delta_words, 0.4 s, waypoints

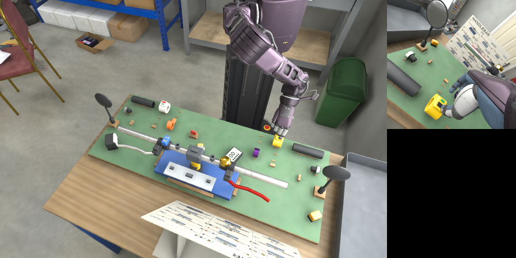R 293 780 547, 0 100 -1, -39 -1 -92, 18, tips 13 18 104, 12 61 105, 5 37 62, -8 34 56, -18 33 50. Base. Camera 1725, -4 80 59, 100 5 0

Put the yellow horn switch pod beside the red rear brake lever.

R right 3 down 5 away 2 tipaway 0 close 1t501499500i500499500m500500500r500500500l500500500 B500500500
